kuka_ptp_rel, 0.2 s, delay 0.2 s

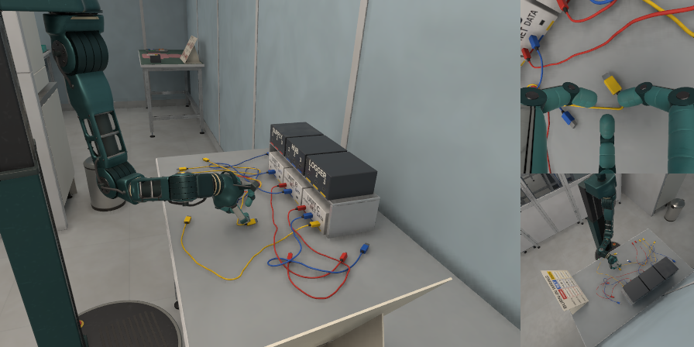R joints 64 6 103 73 -82 111, 417 -260 54, 59 11 -80, -78 -19 -60, 28, tips 0 -22 136, 19 11 136, -20 11 137. Torso joints 663. Base. Camera -25 -1034 596, 48 77 -42, 85 -52 3

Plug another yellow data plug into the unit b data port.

PTP_REL {A1 -0.69, A2 -1.25, A3 -0.31, A4 -1.18, A5 3.16, A6 0.86}
GRIP(28.2)
